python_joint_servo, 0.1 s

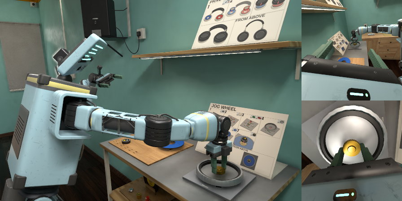R joints 95 63 -80 61 -94 83 -84, 523 -580 54, 1 0 -100, 99 -15 1, 50. L joints 75 52 -27 126 115 -46 142, 409 103 418, 19 -98 -7, -92 -15 -36, 110. Torso joints 459. Base. Camera -220 -1069 538, 60 78 -19, 78 -62 -5
right.servo_j([1.664, 1.100, -1.404, 1.057, -1.641, 1.454, -1.474])
right.gripper.move(0.050)
left.servo_j([1.311, 0.905, -0.466, 2.206, 1.999, -0.799, 2.478])
left.gripper.move(0.110)
torso.move(0.459)
base.move(0.000, 0.000, 0.000)

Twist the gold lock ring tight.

right.servo_j([1.653, 1.096, -1.383, 1.049, -1.646, 1.463, -0.991])
right.gripper.move(0.044)
